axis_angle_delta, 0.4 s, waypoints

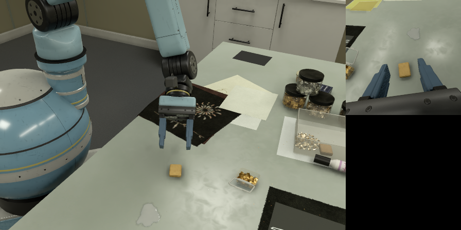R 425 -600 71, -29 -77 -57, -94 35 1, 57. Camera 228 -1214 582, 25 80 -55, 96 -29 1

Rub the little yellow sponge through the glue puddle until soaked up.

position: 0.0 -0.2 -0.7; rotation: 0.38 -0.51 0.77 1.6
